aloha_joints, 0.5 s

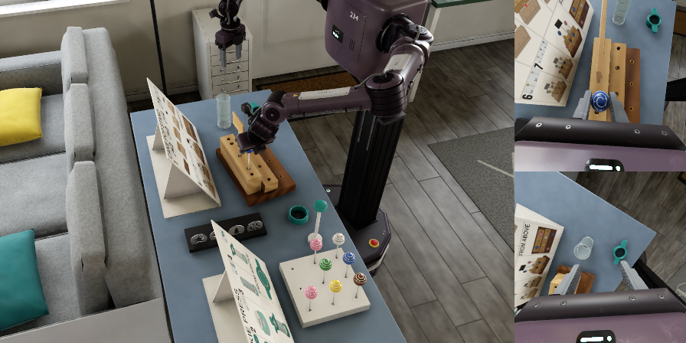R joints 129 63 -125 121 -82 14 32, 407 -288 273, 0 0 -100, -93 -36 0, 70. L joints 98 39 -115 89 -45 27 54, 538 87 192, -3 -51 -86, -100 5 0, 30. Torso joints 866. Base. Camera 1083 1094 1257, -35 -61 -71, -87 49 2
[1.715, 0.674, -2.006, 1.548, -0.794, 0.465, 0.950, 0.27, 2.243, 1.099, -2.185, 2.105, -1.424, 0.242, 0.565, 0.63, 0.866, 0.000, 0.000, 0.000]

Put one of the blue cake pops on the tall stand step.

[1.714, 0.673, -2.006, 1.547, -0.794, 0.465, 0.950, 0.42, 2.243, 1.099, -2.185, 2.105, -1.424, 0.242, 0.565, 0.63, 0.866, 0.000, 0.000, 0.000]
